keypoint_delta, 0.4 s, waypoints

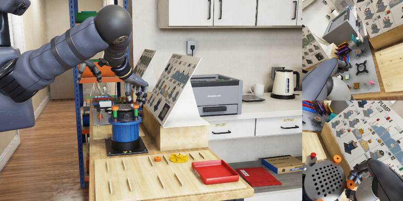R -65 251 1157, 2 100 2, 70 -3 71, 18, tips 15 30 124, 24 64 125, 6 64 125, -10 41 58, -22 41 52. L -320 206 1515, 0 100 0, -85 0 -53, 96, tips 15 12 123, 21 -106 124, 4 -106 125, -13 -107 122, -28 -104 102. Base. Camera 446, 0 20 98, 100 1 0

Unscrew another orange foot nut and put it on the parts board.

R502500500517499507474500498t501513496i499494498m500494498r499502498l500500500 L499500501 B500500500
